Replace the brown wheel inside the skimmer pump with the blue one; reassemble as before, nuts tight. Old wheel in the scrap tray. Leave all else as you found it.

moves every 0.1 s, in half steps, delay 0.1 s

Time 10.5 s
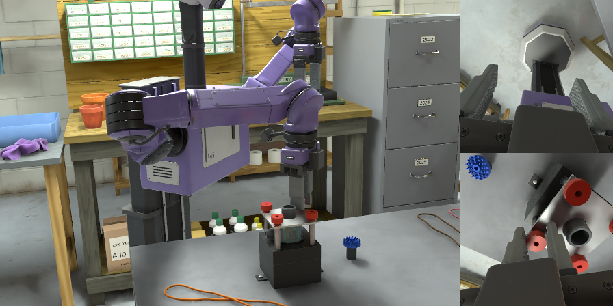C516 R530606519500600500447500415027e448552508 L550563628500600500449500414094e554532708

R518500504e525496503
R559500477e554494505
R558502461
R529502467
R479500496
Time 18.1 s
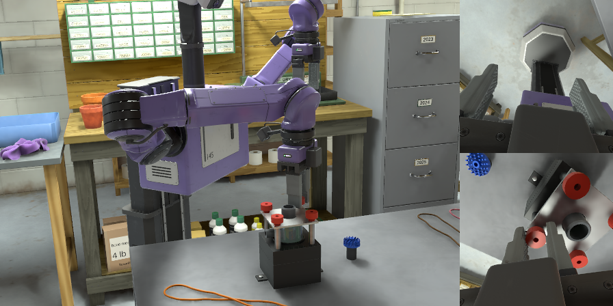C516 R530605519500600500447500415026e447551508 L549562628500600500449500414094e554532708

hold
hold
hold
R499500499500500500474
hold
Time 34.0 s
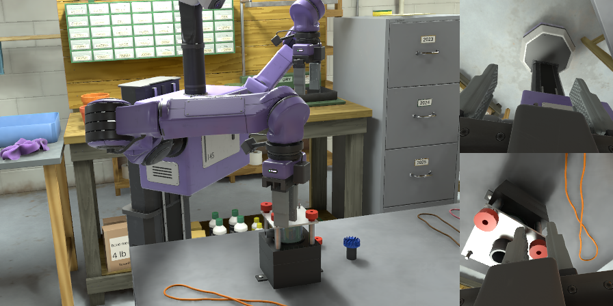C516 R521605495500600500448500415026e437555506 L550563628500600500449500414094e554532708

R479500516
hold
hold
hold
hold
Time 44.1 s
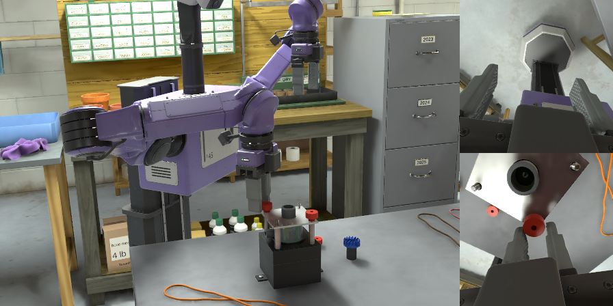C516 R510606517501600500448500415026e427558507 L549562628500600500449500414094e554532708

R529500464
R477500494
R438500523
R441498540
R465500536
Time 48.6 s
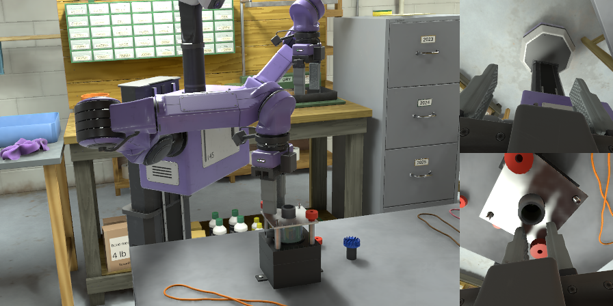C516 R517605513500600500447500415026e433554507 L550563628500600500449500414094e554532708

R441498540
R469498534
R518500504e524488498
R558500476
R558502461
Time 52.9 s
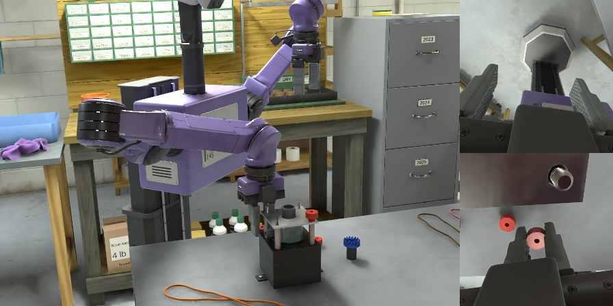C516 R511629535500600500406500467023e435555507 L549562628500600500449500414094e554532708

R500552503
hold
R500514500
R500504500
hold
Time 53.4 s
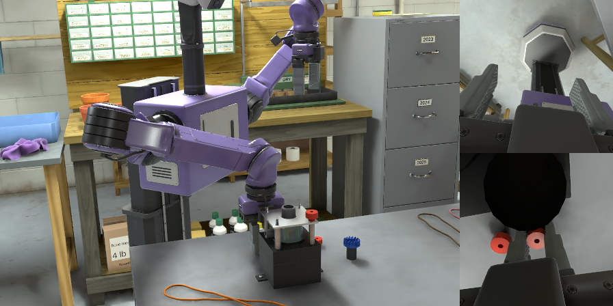C516 R511639535500600500403500477023e438557506 L549562628500600500449500414094e554532708

hold
R500504500500500500512
hold
hold
hold
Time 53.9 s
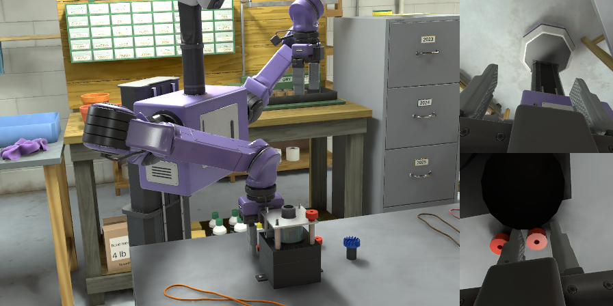C516 R511640535500600500403500477035e438557506 L549562628500600500449500414094e554532708

R500494500
R500478500
R500456500500502500500
R501424496500506500500
R504398493500510500500e476472513
R508378486500514500500e477466517
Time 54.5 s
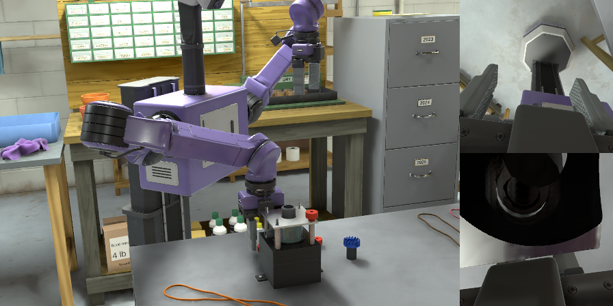C516 R511635535500600500403500477035e436556506 L549562628500600500449500414094e554532708

R515370479500518500500e485460518
R524370464500518500500e496454521
R534376452501520501500e509450523
R545388435501518501500e521452521
R555402422500518500500e537456520
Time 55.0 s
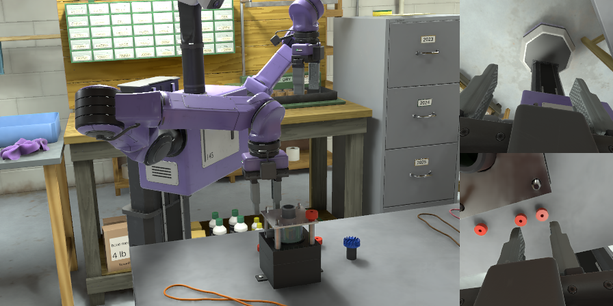C516 R514613531500600500401500487035e433548510 L549562628500600500449500414094e554532708

R564422409500518500500e551462517
R570442401500518500500e561470512
R574470393500518500500e571484508
R573494395500518500500e574496502
R557520413497516500500
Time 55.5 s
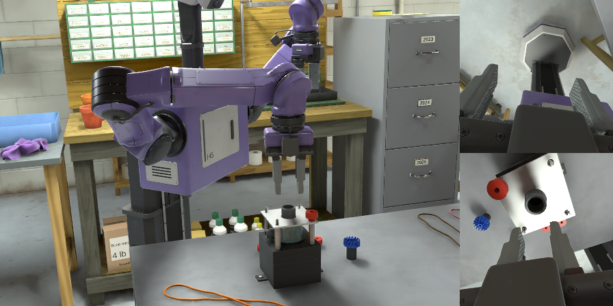C516 R525596516500600501400500499035e443541513 L549562628500600500449500414094e554532708

R541532439497512500500
R522530466
hold
R503508494
hold
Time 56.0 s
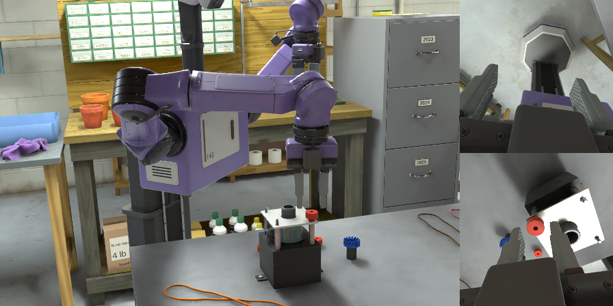C516 R535600502499600500400499508035e452542513 L549562628500600500449500414094e554532708

hold
hold
R500514500
R500528500
R500536500
R500536500
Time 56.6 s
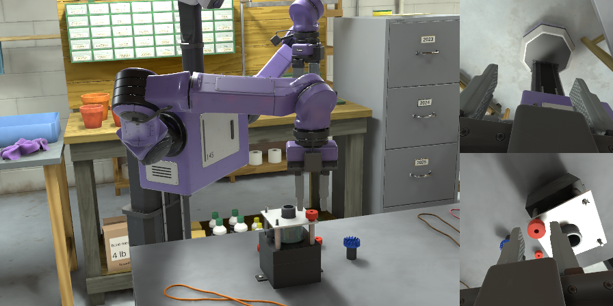C516 R535601502500600500400500508035e452543512 L549562628500600500449500414094e554532708

R500524500
hold
hold
R500500500501500499465
R500500500
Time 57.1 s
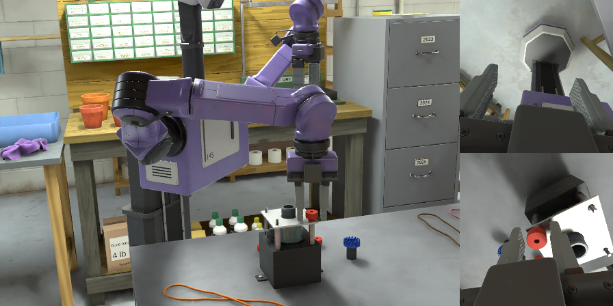C516 R535606502500600500400500508035e452544512 L549562628500600500449500414094e554532708

hold
hold
R500500500500494500500
R500500500500460500500e497516492
R500500500500420500500
R500500500500386500500
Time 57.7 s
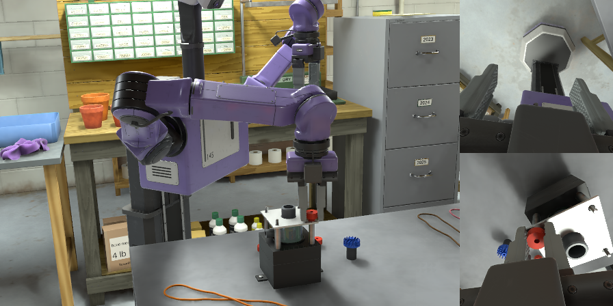C516 R535606502500600500400500507022e452544511 L549562628500600500449500414094e554532708

R500500500500368500500e496538482
R500500500500364500500
R500500500500368500510
R499500499500402500504
R501500499
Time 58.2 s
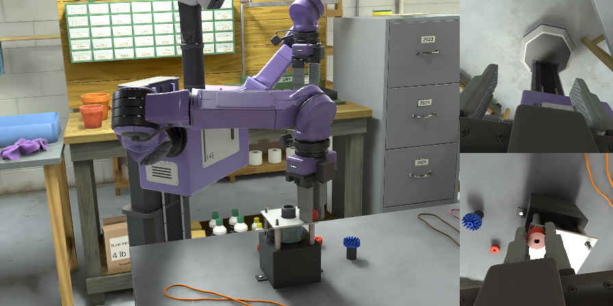C516 R535606502500600500428500431032e451551508 L549562628500600500449500414094e554532708

R518500496500476500500
R535500490e534504503
R530500481
R508500480
R469500500
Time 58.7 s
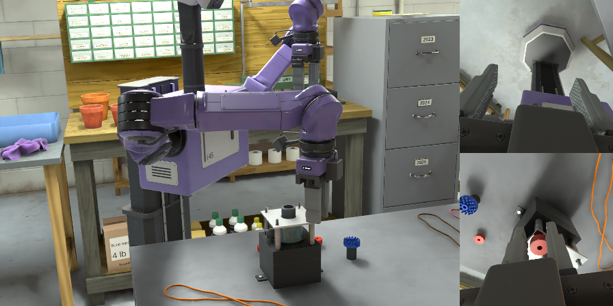C516 R538606500500600500448500415026e455552508 L549562628500600500449500414094e554532708

R438498526
R441498540
R466498534
R517498506
R556500477e562496508
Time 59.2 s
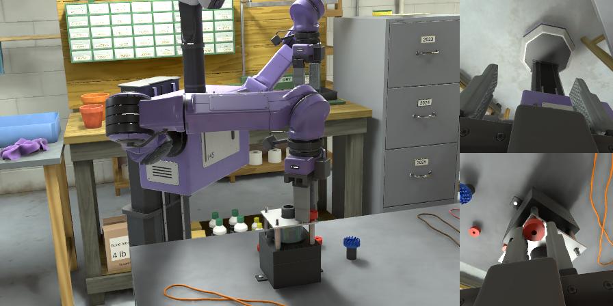C516 R531606504501600500447500415026e447553507 L549562628500600500449500414094e554532708

R558502461
R529502464
R477500494
R438498523
R441498540
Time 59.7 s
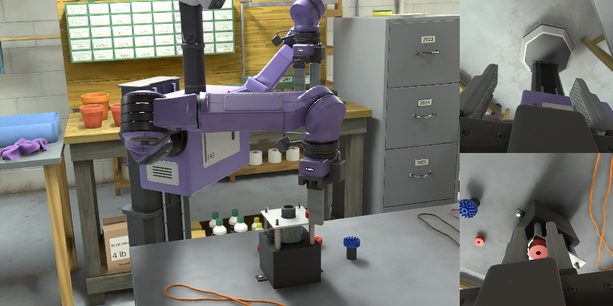C516 R538606499500600500447500415026e454552508 L550563628500600500449500414094e554532708

R466498534
R520498506e525496503
R558500476e561496507
R558500461
R529502464
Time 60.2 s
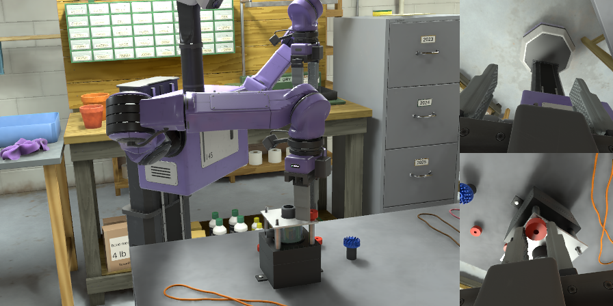C516 R534606503500600500447500415027e450552507 L549562628500600500449500414094e554532708

R477500494
R438498523
R439498539
R463498537
R502498516
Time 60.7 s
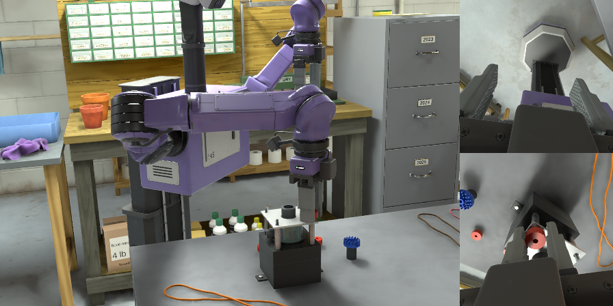C516 R533606503500600500447500415027e449553507 L550563628500600500449500414094e554532708

R528500497e530498504
R532500484
R520500483
hold
hold
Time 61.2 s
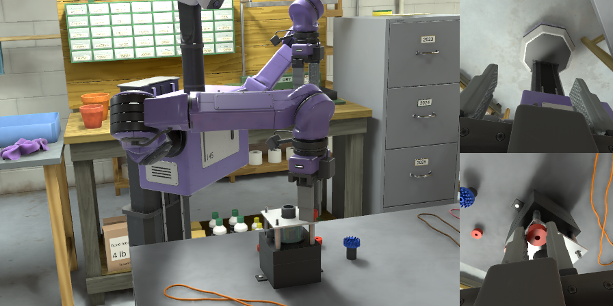C516 R534606502500600500447500415026e451552508 L549562628500600500449500414094e554532708

hold
R499500499
hold
hold
R520500494
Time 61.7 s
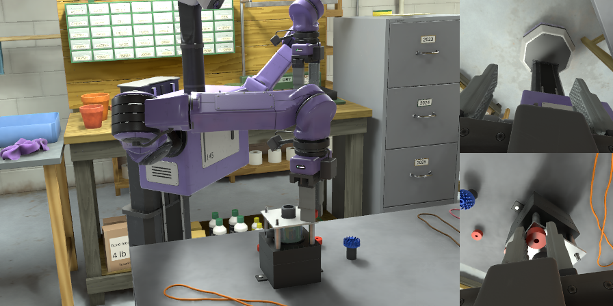C516 R535606502500600500447500415026e451552508 L549562628500600500449500414094e554532708

R534500488
R531500480
R508500480
R469500500
R437498524e433512488
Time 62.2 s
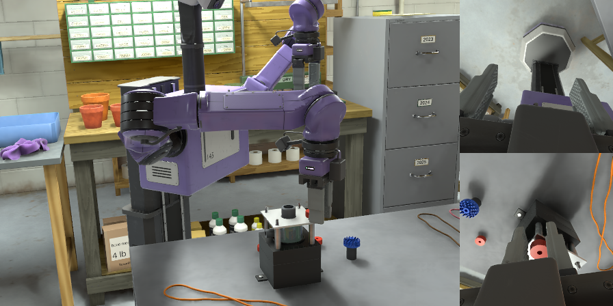C516 R539606499500600500447500415026e455552508 L550562628500600500449500414094e554532708

R441498540
R466498534
R517498506
R558500476
R558502461
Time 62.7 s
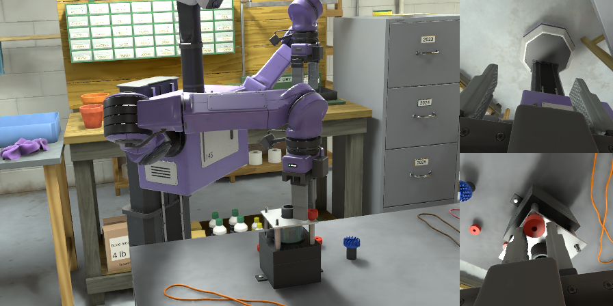C516 R532605504500600500447500415026e448553507 L549562628500600500449500414094e554532708

R529500464
R477500494
R438498523e438512489
R439498539
R466498534
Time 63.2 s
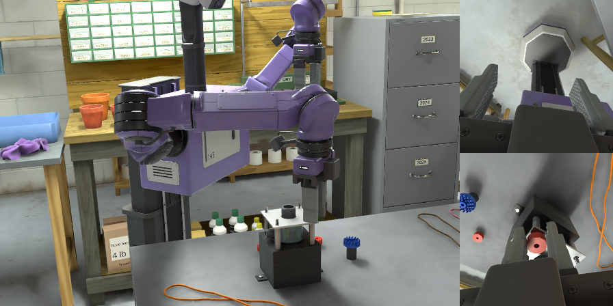C516 R534606502500600500447500415027e452552508 L550563628500600500449500414094e554532708

R520498506
R558500476
R558502461
R529502464
R477502494e473510493
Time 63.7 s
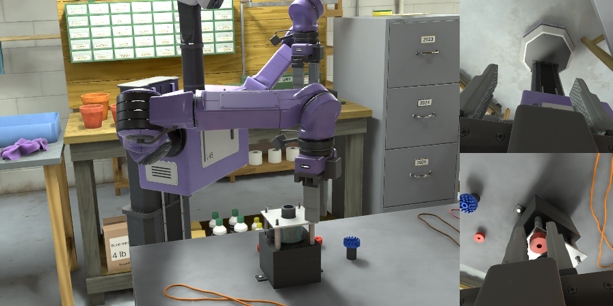C516 R538605500500600500447500415026e453551508 L549562628500600500449500414094e554532708

R438498523e436514488
R441498540
R466498534
R518498504
R558500476
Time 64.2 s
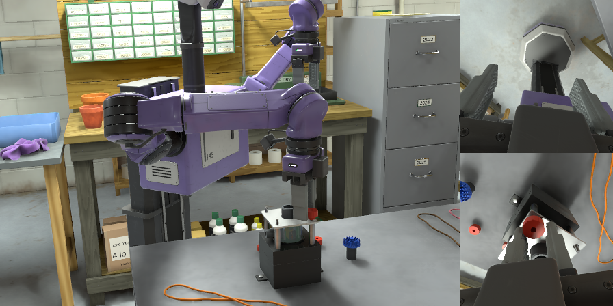C516 R531605504501600500447500415026e447553507 L549562628500600500449500414094e554532708

R558502461
R529500464
R477500494e476510493
R438498523e435512489
R439498539e439510490
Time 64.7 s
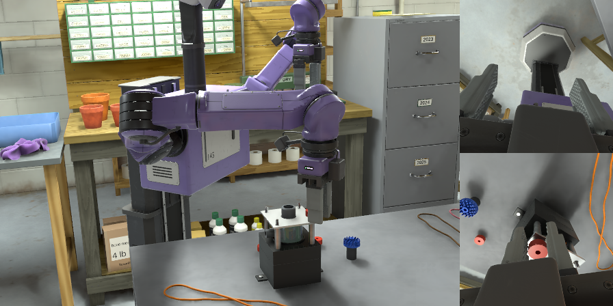C516 R537605500500600500447500415027e454552508 L550563628500600500449500414094e554532708

R466498534
R518498504
R558500476
R558502461
R528500466
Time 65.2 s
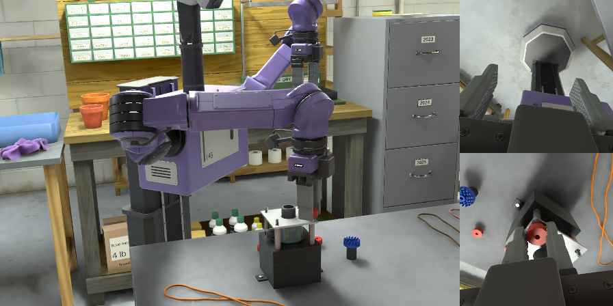C516 R535605502500600500447500415026e451552508 L549562628500600500449500414094e554532708

R477500494
R438498523e438512489
R441498540
R463498537
R504500516
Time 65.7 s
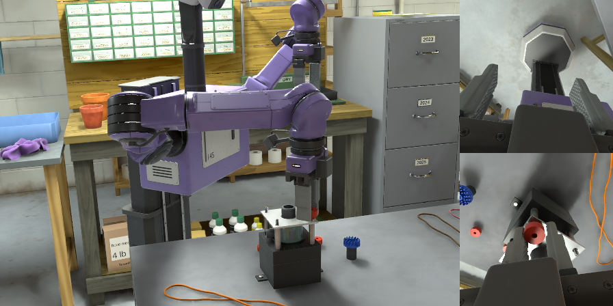C516 R532605503500600500447500415026e449553507 L550562628500600500449500414094e554532708

R531502494
R532502484
R518500484
R504500490
hold
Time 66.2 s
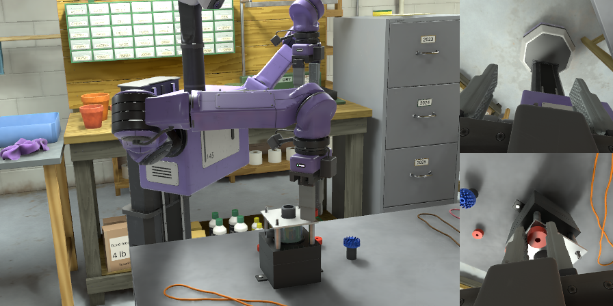C516 R535605502500600500447500415026e451552508 L550562628500600500449500414094e554532708

hold
R499500499500500500474
hold
hold
hold
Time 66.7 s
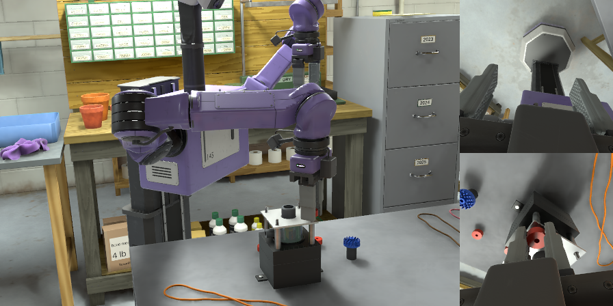C516 R535605502500600500447500415022e451552508 L549562628500600500449500414094e554532708

hold
R500496500
R500490500
hold
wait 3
R501480510500506500500
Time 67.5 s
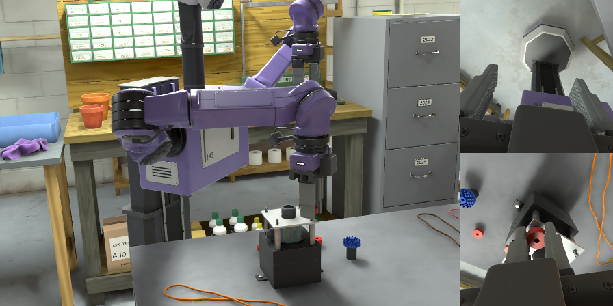C516 R535604502500600500447500415022e451551508 L549562628500600500449500414094e554532708

R500460525500514500500
R498450562500526500500e497470514
R495454599500536500500e496462518
R494480626500544500500e496464518
R492510636500548500500e502466518
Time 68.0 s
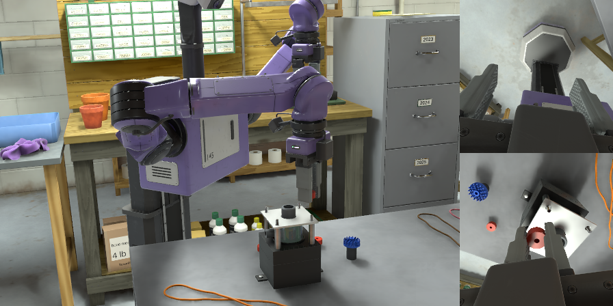C516 R534597511500600500437500423022e450548510 L549562628500600500449500414094e554532708

R494548632503550500500
R492578619503550500500
R494606598503550500500
R495624576501548499500e531510500
R496636555501548499500e537520494
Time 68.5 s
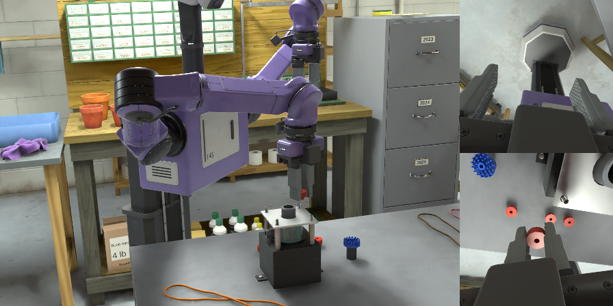C516 R533606532500600500417500445022e452542513 L549562628500600500449500414094e554532708

R497642540501548499500e540528491
R499636524501542499500e541530493
R499622513501534499500e538530493
R499592507501522499500e528524494
R500562503e520520494
